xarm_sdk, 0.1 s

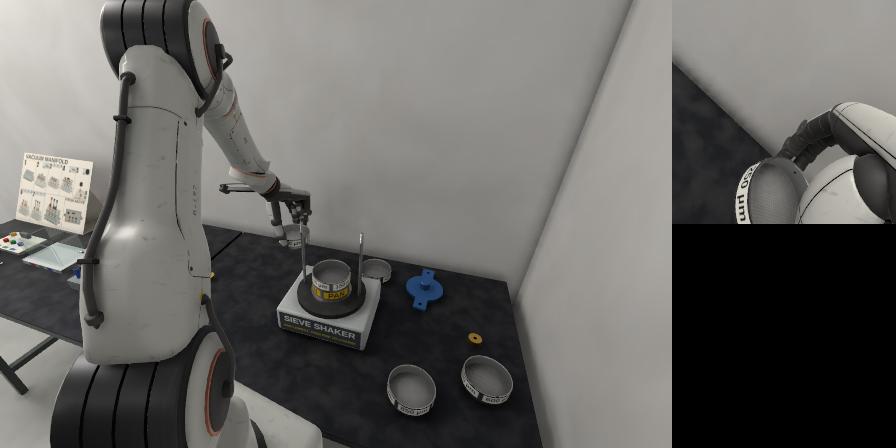R 667 275 160, 3 -21 -98, 99 16 -1, 94, tips 21 9 177, 34 124 178, 9 125 178, -14 60 80, -31 59 72. Base. Camera -13 -227 671, 77 39 -50, 45 -89 0
arm.set_servo_cartesian([667.1, 274.8, 160.4, -179.7, 12.0, 99.1])
arm.set_gripper_position(585)
arm.move_thumb(21.3, 9.3, 176.7)
arm.move_index(33.9, 124.1, 178.3)
arm.move_middle(9.3, 124.7, 177.9)
arm.move_ring(-14.1, 60.1, 79.6)
arm.move_little(-31.3, 59.4, 72.3)
base.move(0.0, 0.0, 0.0)

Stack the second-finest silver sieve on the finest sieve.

arm.set_servo_cartesian([668.1, 224.9, 182.5, -179.5, 12.2, 99.0])
arm.set_gripper_position(491)
arm.move_thumb(21.6, 26.6, 176.1)
arm.move_index(33.4, 116.7, 178.5)
arm.move_middle(9.1, 114.8, 177.0)
arm.move_ring(-14.2, 60.4, 79.2)
arm.move_little(-30.5, 58.9, 72.7)
